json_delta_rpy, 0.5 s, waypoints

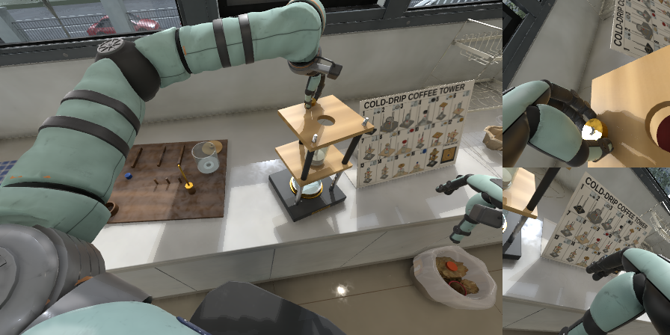R 399 -227 1053, 0 0 -100, 100 0 0, 81, tips 13 -10 103, 18 89 104, 3 90 105. L 595 68 1102, 0 0 -100, -97 23 0, 25, tips 18 -21 104, 20 -60 105, 4 -56 105. Base. Head 22 45. Camera 124 30 1383, 58 27 -77, 37 -93 -4

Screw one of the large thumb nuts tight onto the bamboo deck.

{"right": {"position": {"x": -0.3, "y": -0.1, "z": 0.0}, "thumb": {"thumb_x": -0.1, "thumb_y": 0.1, "thumb_z": 0.0}, "index": {"index_x": 0.1, "index_y": 0.0, "index_z": 0.0}}, "left": {"position": {"x": -0.4, "y": -1.0, "z": 17.0}, "rotation": {"roll": -0.1, "pitch": 0.0, "yaw": -0.1}, "grip": 0.50, "thumb": {"thumb_x": -4.8, "thumb_y": 7.9, "thumb_z": 0.0}, "index": {"index_x": 0.0, "index_y": -5.3, "index_z": 0.3}, "middle": {"middle_x": 1.1, "middle_y": -10.0, "middle_z": -0.1}}, "base": {"forward": -0.1, "left": 0.1, "turn_left": 0.0}}
